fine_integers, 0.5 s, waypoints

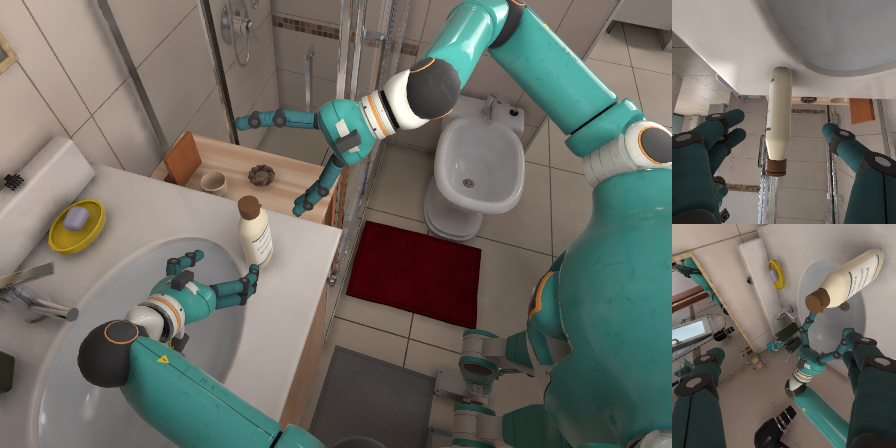R 616 -24 287, 78 38 -49, -58 17 -79, 126, tips 0 -75 146, 12 74 147, -12 74 147. L 684 78 122, -6 -81 -58, 100 -7 -1, 84, tips 0 51 145, 12 -50 146, -12 -50 146. Camera 450 323 714, 11 -54 -83, -96 -28 5
61641,-2375,28653,-15169,14758,-4213,12610,0,-7490,14558,1151,7366,14673,-1151,7365,14673,68394,7787,12244,17092,16016,-8907,8418,0,5108,14531,1151,-5020,14646,-1152,-5020,14645

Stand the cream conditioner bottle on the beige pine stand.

61951,-1991,28084,-15420,14082,-4306,12610,0,-7487,14559,1151,7360,14675,-1152,7360,14675,68052,6465,11950,17105,15989,-8879,6616,0,3908,14531,1152,-3820,14646,-1151,-3820,14645
